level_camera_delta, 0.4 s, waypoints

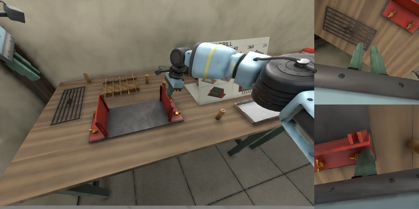R 62 384 427, -18 98 -5, -27 0 96, 0. L -390 174 297, -1 97 25, 50 22 -84, 16. Base. Head 0 47. Camera 423, 0 73 69, 100 0 0

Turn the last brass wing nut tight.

R532492502501500500500 L501500500 B500500500 E499499
